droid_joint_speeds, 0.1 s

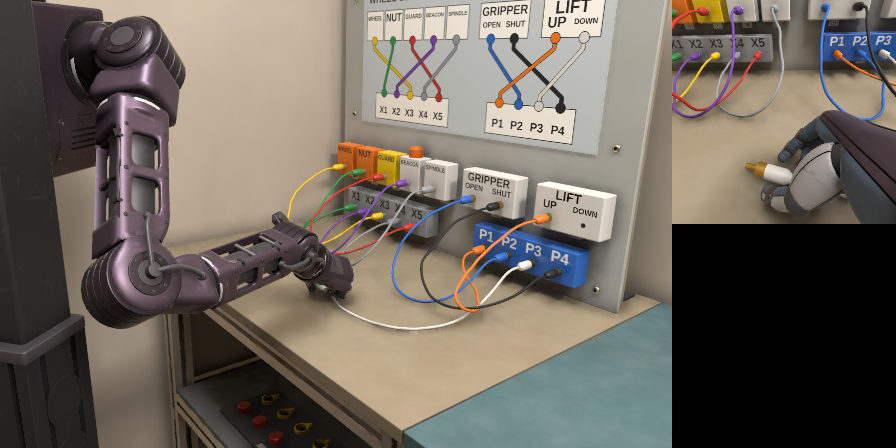R joints -41 12 36 122 43 -39 41, 286 -358 12, 53 39 -75, 59 -81 0, 17, tips 13 19 104, 13 60 106, 5 37 62, -9 34 55, -18 33 49. Torso joints 736. Base. Camera -652 -627 408, 93 25 -28, 26 -97 1

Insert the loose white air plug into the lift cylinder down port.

[0.00, 0.00, 0.00, 0.00, 0.00, 0.00, 0.00, 0.87, 0.000, 0.000, 0.000, 0.000, 0.000, 0.000, 0.000, 0.000, 0.000, 0.000, 0.000, 0.000, 0.000, 0.000, 0.000, 0.000, 0.000, 0.000, 0.00]
